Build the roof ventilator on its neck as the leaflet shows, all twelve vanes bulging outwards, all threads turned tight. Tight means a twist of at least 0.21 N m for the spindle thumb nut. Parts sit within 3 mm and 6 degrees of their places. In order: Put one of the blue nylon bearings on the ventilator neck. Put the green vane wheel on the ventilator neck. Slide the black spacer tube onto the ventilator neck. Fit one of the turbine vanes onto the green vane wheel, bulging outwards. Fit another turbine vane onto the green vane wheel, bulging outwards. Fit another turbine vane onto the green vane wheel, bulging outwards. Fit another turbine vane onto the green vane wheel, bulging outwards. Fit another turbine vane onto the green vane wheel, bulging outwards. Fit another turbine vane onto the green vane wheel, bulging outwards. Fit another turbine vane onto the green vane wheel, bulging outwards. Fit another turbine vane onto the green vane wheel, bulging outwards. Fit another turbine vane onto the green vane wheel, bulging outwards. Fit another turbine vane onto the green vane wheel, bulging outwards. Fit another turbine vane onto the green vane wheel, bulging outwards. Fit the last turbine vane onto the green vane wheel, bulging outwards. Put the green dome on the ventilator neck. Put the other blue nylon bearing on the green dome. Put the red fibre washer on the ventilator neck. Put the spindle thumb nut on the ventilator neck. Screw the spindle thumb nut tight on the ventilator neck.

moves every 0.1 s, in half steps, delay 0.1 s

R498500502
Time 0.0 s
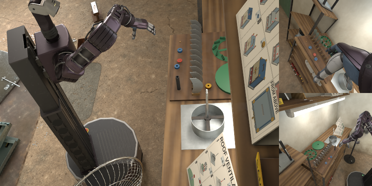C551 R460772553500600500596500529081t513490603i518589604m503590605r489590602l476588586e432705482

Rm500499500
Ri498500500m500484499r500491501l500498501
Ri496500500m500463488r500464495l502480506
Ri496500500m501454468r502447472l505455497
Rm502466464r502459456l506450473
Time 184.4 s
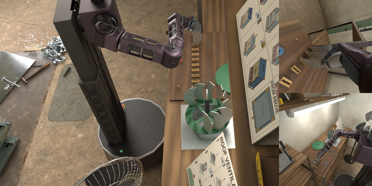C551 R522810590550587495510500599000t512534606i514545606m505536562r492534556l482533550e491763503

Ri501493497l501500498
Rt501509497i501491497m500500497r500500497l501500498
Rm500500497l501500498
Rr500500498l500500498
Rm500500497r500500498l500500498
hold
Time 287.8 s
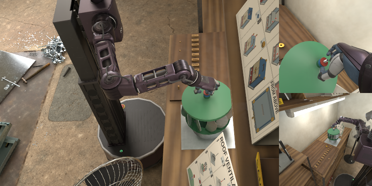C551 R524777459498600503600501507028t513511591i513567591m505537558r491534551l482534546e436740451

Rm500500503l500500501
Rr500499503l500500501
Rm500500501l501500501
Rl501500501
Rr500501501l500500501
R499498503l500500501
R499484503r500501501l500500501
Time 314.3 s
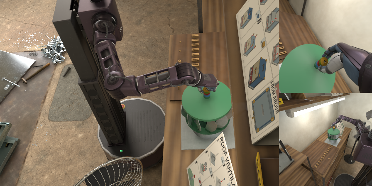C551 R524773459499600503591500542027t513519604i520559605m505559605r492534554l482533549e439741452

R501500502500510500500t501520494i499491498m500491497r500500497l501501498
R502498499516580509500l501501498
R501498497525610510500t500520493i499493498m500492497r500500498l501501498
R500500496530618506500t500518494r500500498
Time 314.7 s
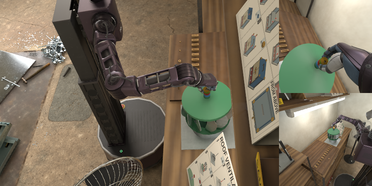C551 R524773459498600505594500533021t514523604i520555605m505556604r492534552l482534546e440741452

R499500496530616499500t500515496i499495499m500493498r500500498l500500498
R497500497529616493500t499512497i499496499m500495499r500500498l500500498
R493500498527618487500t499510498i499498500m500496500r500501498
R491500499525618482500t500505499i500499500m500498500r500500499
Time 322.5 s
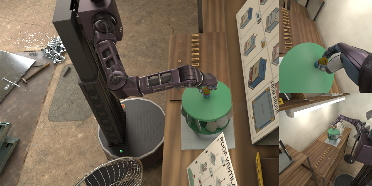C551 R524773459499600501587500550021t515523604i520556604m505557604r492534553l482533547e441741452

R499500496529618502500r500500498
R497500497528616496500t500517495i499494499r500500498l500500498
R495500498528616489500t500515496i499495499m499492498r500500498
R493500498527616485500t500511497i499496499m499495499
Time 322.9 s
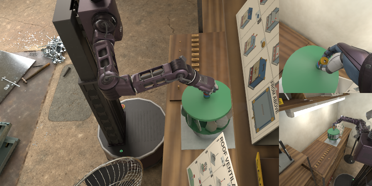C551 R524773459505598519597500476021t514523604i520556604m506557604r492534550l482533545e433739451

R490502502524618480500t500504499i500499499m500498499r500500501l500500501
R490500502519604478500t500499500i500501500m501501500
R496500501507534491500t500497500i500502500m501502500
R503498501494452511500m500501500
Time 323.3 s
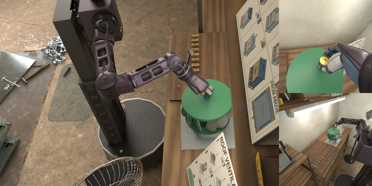C551 R524773459532593520555499417023t514522604i520558605m506559604r492534550l482533545e431739450

R504496500482398520500
R507494502477384518500
R508494503475384512500m500499500
R507496508471384509500
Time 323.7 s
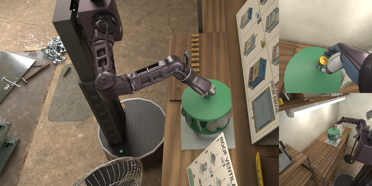C551 R524773458513596523587500451027t514520604i520559605m506560605r492534550l482533546e431739450

R504498509468382501500i500499499
R501498508469380497500t499502501i500498501m500498501r500500505l500500505e543510507
R498500507472384489500t499504500i500500501m499499500l500500504e542506509
R498498507476396488500t500513497i499496499m499495498r499501501l500500501
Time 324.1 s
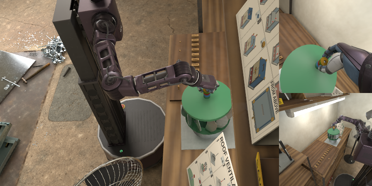C551 R524773459498600507597500524027t514519604i520558605m506559605r492533552l482533547e438741452

R500500504492468495500t501519494i499493498m499492497r500500497l501500498
R503498501508550505500
R502498499523602510500t499519494i500493499m500492498r500500498l501500498
R501498497529616508500i499493498r500500498l500500498
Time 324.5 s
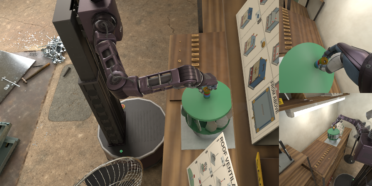C551 R524773459500600500587500550021t515523604i519556604m505556604r492534552l483533547e441741452

R499500496530618501500t499517495r500500498
R497500497529616497500t500513496i499496499m500494498r500500498l500500498
R495500498529618491500t500510498i500498500m500496499r500500498
R493500498527616485500t500506499i500499500m500497500
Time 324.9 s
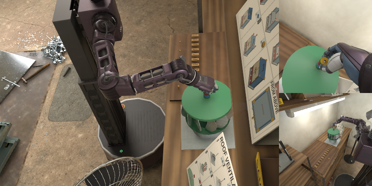C551 R524773459505598519597500476021t513523604i520555605m505557605r492534550l482533545e433739451

R490502502524618480500t500502500m500499500r500500501l500500501
R491500504519612478500t500499500i500500499m500500499
R493500503512576482500t500497500i499502500m500502500
hold
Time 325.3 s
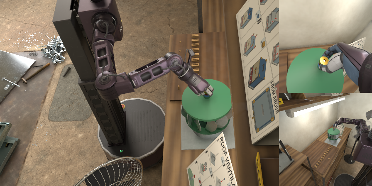C551 R524773459532593520554500416024t514522605i520558605m505559605r492533550l482533545e431739450

R498498501501508497500i499501500m500501500
Rm500499500
hold
hold
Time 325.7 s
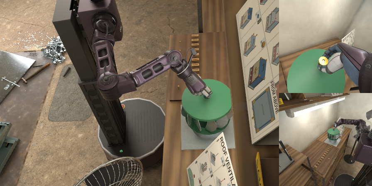C551 R523773458539591517541500409028t513519604i519559605m505560605r492534550l482533545e432740451

R503500503494456511500
R507500502488414520500
R506498500480388521500
R507496502477384518500t500499500i500499500
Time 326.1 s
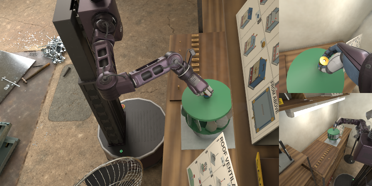C551 R524774459528594522562500422027t513519604i519559605m505559605r492534550l482533545e431739450

R506496504473382513500r500500501l500500501
R507496508471382507500
R504496509470384501500
R501498508469382497500t499501500i501500500r499500505l500500504e543508507
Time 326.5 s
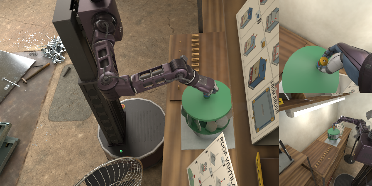C551 R524773459502598517599500486028t513519604i519559605m505559605r492533551l482533546e434740451

R498498507470382490500t499507499i500498500m500498499r499500504l500500503
R498498507476396488500t500514497i500495499m500494498r500501501l500500501
R500500504492468497500t501520494i499491498m500491497r500500497l501500498
R503500501508548505500t501520494
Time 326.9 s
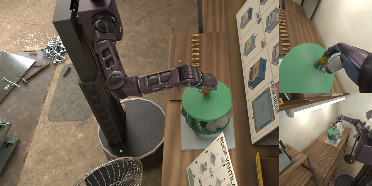C551 R524773459501600499582500557023t514521604i519556605m505557604r491534554l482533549e442742453

R502500499523602510500t500520494i499493498m500492498r500500498l501501498
R501500497528616506500t500519494r500500498l501500498
R499500496529618502500t500516495i499495499m500493498r500500498l500500498
R497500497529618497500t500512497i500497499m500495499r500500498l500500498
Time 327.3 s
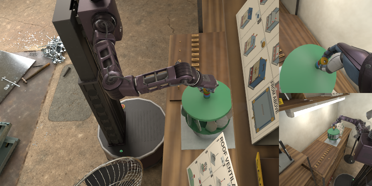C551 R524773459499599510599500514021t514522604i519555605m505556604r492534551l483533546e437740451

R495502498529618491500t500509498i500498499m499496499r500500498
R494502500527616485500t500505499i500498500m500497500
R492502501524616480500t500502500i500499500m500499500r500500501
R493502503519602478500t500499500i499500500m501500500l500500501
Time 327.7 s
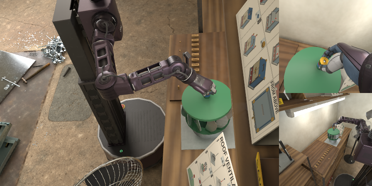C551 R524773459517596523581500441022t513522604i520556605m505557605r492533549l482533544e431739450

R497500503505532492500t500497500i499502500m500502500
R503498501493452509500i499502500
R506496500482400520500
R507496502477386519500
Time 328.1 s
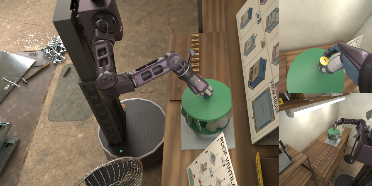C551 R524774459528594522563500422027t513520604i519559605m506560605r492533550l482533545e431739450

R508496505473382513500t500499500r500500501l500500501
R507496508471382507500i500501500r500500502
R503496507470384501500l500500501
R501498508469382497500t499501500i501500500m500499500r500500504l501500504e543510507
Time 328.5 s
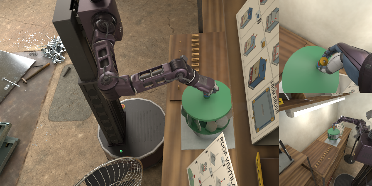C551 R524773459502599517599500486029t513519604i519559605m506560605r492533551l482533546e434740451

R498498507470382490500t500506499i500497499m500497499e544506509
R498498507476394488500t500514497i500493498m499494498r500501500l500500501
R500498504492468497500t501520494i499491498m499492497r500500497l500500498
R503500501509548507500t501520494i499492498m500493497
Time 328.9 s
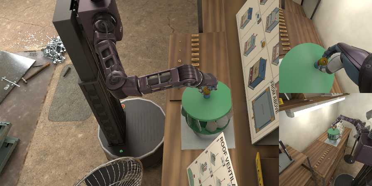C551 R524773459501600499582500557024t514521604i520556604m505557604r492534554l482533549e442741453

R502500499521602511500t500520494m500493498r500500498l501500498
R501500497526616507500r500500498l501501498
R499500496528616500500t500519494r500500498
R497500497530618495500t501516495i499495499m500493498r500500498l500500498
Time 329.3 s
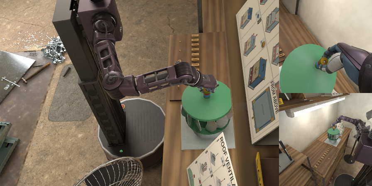C551 R524773459498600510599501514021t513522604i520555604m505556604r492534551l483533546e437740451

R495500498530616488500t501513496i500496499m500495499r500500498l500500498
R493502498528618485500t500509498i500497499m500497499
R492502501524618480500t500503500i500499500m500499500r500500501l500500501
R493500503519612478500t500499500i499500500m499500500
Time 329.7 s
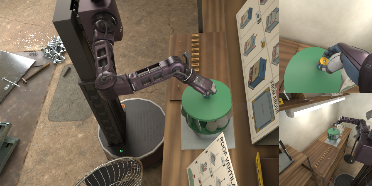C551 R524773459517596523581499442022t513522604i520556605m505557604r492533549l482534544e430739450

R494500502512574482500t500497500i499502500m500502500
R497498503505534492500
hold
R499498503m500499500
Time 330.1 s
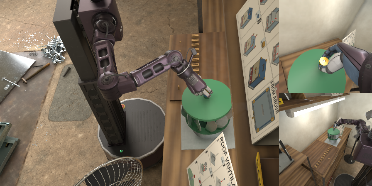C551 R524774459539591517541499409027t513520604i520559605m505560604r492533550l482534546e432740451

Ri500499499
R501500502498478505500
R503500501491436514500
R504498500485402521500
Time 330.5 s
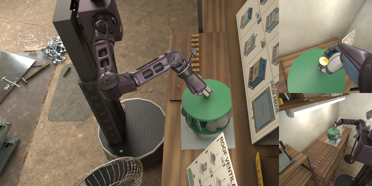C551 R524774459537591518544500410027t513519604i519559604m505559605r492533550l482534546e432740451

R507496502480386521500
R508496503476384516500
R507496506471382509500i500499500
R505496509469380503500
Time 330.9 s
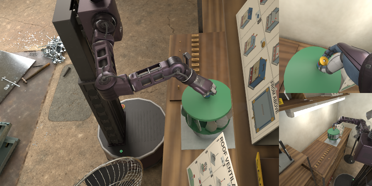C551 R524774459510597523591501458027t513519604i520559604m505559605r492533550l482534546e432739451

R501498508470382499500
R501498508469384493500t499502500i500502501r499500505l500499504e544508509
R498500507472382487500t499509499i500500501m500497500r499500504e545506511
R498500505483428489500t501516496i500495499m500494498r500501501l500500501
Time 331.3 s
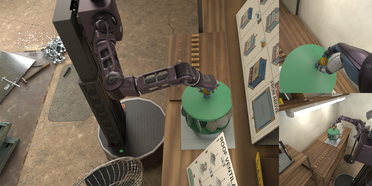C551 R524773459498600505594500534027t513519604i520558604m505559604r492533551l482533547e439741452

R501500502501510502500t501520494i499492498m500492497r500500498l501500498
R502500499517580511500
R501500497526612511500t500519494i499494499m499491498r500500498l501501498
R500500496529618504500r500500498l500500498
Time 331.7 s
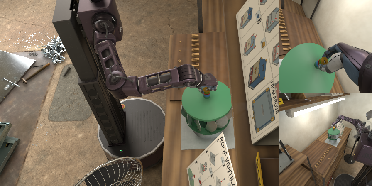C551 R524774459498600503591500542021t515523604i519556604m505557604r492533552l482533547e440741452

R499500496529618497500m500491497r500500498l500500498
R497500497529618493500t500516495i500495499m500493498r500500498l500500498
R495502498528616489500t499512497i500497499m500495499r500501498
R492502501526616484500t500506499i500499500m500497500r500500499
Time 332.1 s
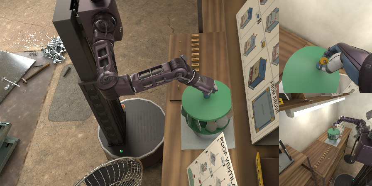C551 R524773459508598521594500467021t514523604i520556605m505556604r492533550l482533545e432739451

R491502504522616479500t500501500i499500500m500499500r500500501l500500501
R494500502t500498500i499502500m500501500
R501498502498490501500t500497500i499502500m500502500
R504498500487420516500
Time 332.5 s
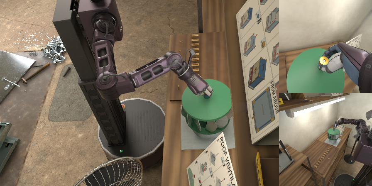C551 R524774459534592520552500414024t514522604i520558605m505559605r492534550l482533545e431739450

R504496500479388519500
R507496502476384516500t500499500r500500501l500500501
R508496505472384511500t500499500
R505496509470384505500
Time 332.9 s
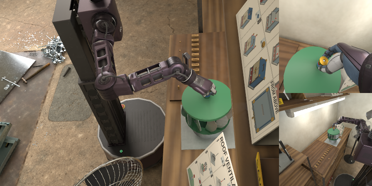C551 R524774458510597522591500459028t514519604i519559605m505560605r492534550l482533545e431739450

R502498510470382499500r500500501
R499498509471384492500t498503500i501499500m500499500r500500505l501499504e542506508
R498498507472382487500t499510498i500496499m500496499r500500503l501500503e545506511
R500498504483428489500t500517495i500492498m500492497r500501500l500501500
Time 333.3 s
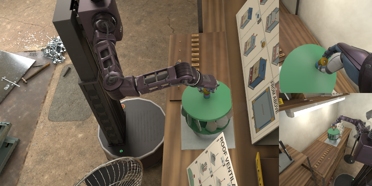C551 R524774459498600505594500533028t514519604i519559605m505560605r492533552l482533547e439741452

R501500502501510502500t501520494i499491498m500491497r500500497l500500498
R502500499517580511500l500500498
R501500497525612510500t499520494i499493498m500492498r500500498l501500498
R501500497529616504500t500518494r500500498
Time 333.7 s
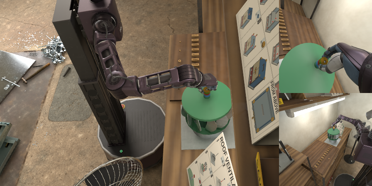C551 R524773459498600503591500542021t515523604i520555605m505557604r492534552l482533547e440741452

R499500496530616499500t500516495i499494498m499494498r500500498l500501498
R497500497529616493500t500512497i500496499m499495499r500500498
R495500498527618487500t500509498i500498500m500496500r500501498l500500498
R492502501525618482500t500505499i500499500m500498500r500500499l500500499
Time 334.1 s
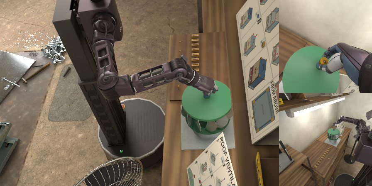C551 R524773459507598520595500467021t514522604i520555605m505557604r492534549l482534545e432739451

R493502503524618478500t500501500i499499500m500499500r500500501l500500501
R493500503517596478500t500498500i499501499m500501499
R496498501508554488500t500497500i499502499m500502499
hold
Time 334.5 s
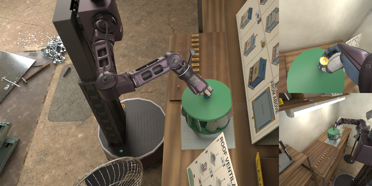C551 R524774459536592519548499412024t514521604i520557605m505559605r492534549l482534545e432739451

hold
Rm500499500
R500500504498492501500
R503500503495456508500
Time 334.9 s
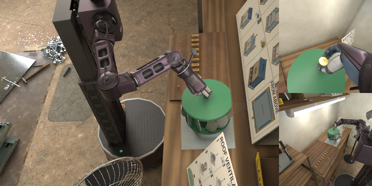C551 R524773458538591517541500409028t514519604i519559604m505560604r492534550l482534545e433740451

R504500500488416518500
R506498500481390522500
R507496502477386518500t500499500r500500502l500500501
R508496503473384513500i501500501m500501501l501499502
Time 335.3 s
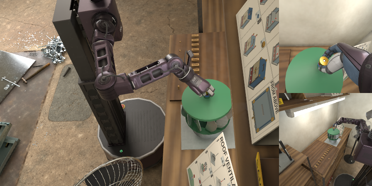C551 R524774459520595524576500435027t514519604i519559604m505559604r492534550l482534545e431739450

R507498506471384507500
R503498507470382501500r500500502l500500501
R499498509471382496500t499501500m500499500r499500504l500500503e543508507
R499498509470384490500t499506499i499498499m500497499r499500503e544506509
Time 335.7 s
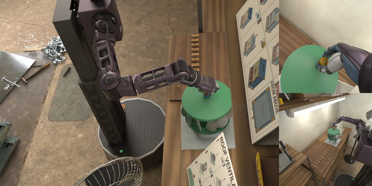C551 R524774459499599512600500506029t514518604i520559605m505560605r492534552l482533547e436741451

R498498507474396489500t500513497i499494498m500494498r500501500l501500500e540504510
R500500504492468495500t501520495i499491498m500491497r500500497l500500498
R502498499508546505500t501520494i499492498
R501500497523600510500m500493498r500500498l500500498
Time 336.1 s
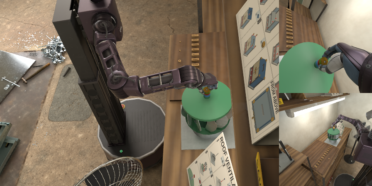C551 R524774459502600498580500560022t515522604i519555604m505556604r492534553l483533548e442741453

R501500497529616508500t500519494i499493498m499492497r500500498l501500498
R499500496530618501500t500518495r500500498
R497500497529616497500t500516495i499494499m500493498r500500498l500500498
R495500498529616491500t500513496i499495499m500495499r500500498
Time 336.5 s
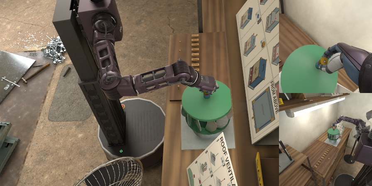C551 R524774459501599515600500495021t514522604i520555604m505556604r492534551l483533546e435740451

R493502498527618485500t500509497i500497499m500497499
R492502501524618480500t500503499i500499499m500498499r500500501
R493500503519604478500t500499500i500501500m499500500l501500501
R496498501505532492500t500497500i500502500m500502500
